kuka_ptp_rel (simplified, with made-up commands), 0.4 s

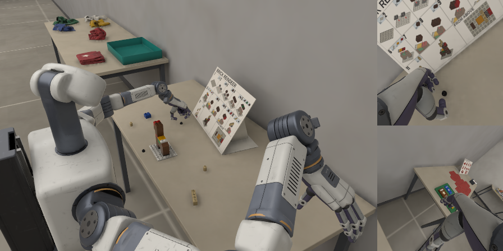R joints 134 65 -109 103 -106 111 -90, 498 -439 328, 0 0 -100, 42 -91 0, 96, tips 15 -12 123, 21 106 124, 4 106 125, -13 107 122, -28 104 102. L joints 58 61 -52 55 91 -56 -30, 635 552 27, -1 -1 -100, -97 24 0, 24, tips 16 -20 106, 16 -74 108, 6 -43 74, -10 -40 66, -22 -39 59. Torso joints 597. Base. Camera 25 -700 853, 39 75 -53, 88 -48 -2

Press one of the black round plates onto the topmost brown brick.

R: PTP_REL {A1 -0.05, A2 -0.05, A3 -0.02, A4 -0.08, A5 -0.01, A6 -0.04, A7 -0.02}
L: PTP_REL {A1 -0.09, A2 -1.99, A3 0.22, A4 -3.45, A5 0.02, A6 0.71, A7 -2.11}
